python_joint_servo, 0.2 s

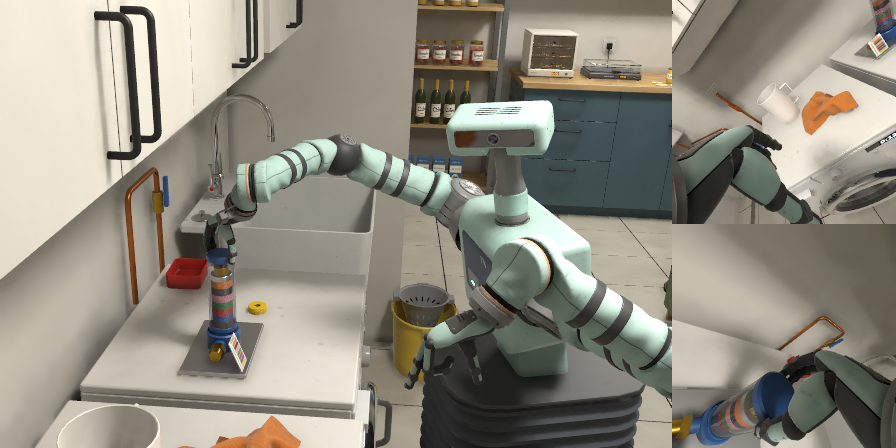R joints 121 37 -94 66 123 -121 145, 635 -126 227, 0 0 -100, 58 -82 0, 54, tips 13 5 104, 20 72 105, 5 70 105. L joints -42 85 87 121 131 -102 53, 337 448 267, 0 0 -100, -100 0 0, 61, tips 13 10 103, 13 -89 104, 5 -37 63. Torso joints 196. Base. Camera 641 1286 832, -16 -92 -36, -99 16 2
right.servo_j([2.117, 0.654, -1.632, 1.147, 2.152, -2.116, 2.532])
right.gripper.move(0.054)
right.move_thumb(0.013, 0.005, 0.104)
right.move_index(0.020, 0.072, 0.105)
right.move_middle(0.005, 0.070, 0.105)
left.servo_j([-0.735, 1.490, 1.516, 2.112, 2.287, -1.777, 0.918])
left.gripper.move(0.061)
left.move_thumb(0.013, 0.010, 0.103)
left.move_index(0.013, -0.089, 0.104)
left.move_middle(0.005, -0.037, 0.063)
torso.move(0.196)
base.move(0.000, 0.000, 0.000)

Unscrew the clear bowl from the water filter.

right.servo_j([2.000, 0.815, -1.432, 1.369, 1.878, -1.880, 2.058])
right.gripper.move(0.036)
right.move_thumb(0.014, 0.027, 0.102)
right.move_index(0.019, 0.062, 0.104)
right.move_middle(0.005, 0.063, 0.103)
left.servo_j([-0.734, 1.490, 1.512, 2.109, 2.286, -1.775, 0.914])
left.move_middle(0.005, -0.037, 0.062)
base.move(0.000, 0.000, 0.001)
